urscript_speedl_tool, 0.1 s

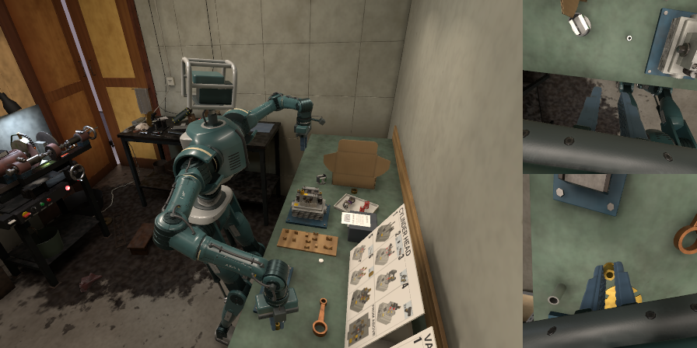R 1 810 514, -1 100 0, 98 1 19, 13. L 174 629 1317, 1 100 0, -39 0 -92, 24. Base. Camera 882, -3 51 86, 100 6 0

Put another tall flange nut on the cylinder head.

speedl(in_tool([0.081, 0.050, -0.246, -0.01, -0.03, -0.29]), a=5) # right
rq_move(255) # right
speedl(in_tool([0.000, 0.000, 0.000, 0.00, 0.00, 0.00]), a=5) # left
rq_move(199) # left
set_base([0.000, 0.000, 0.00])
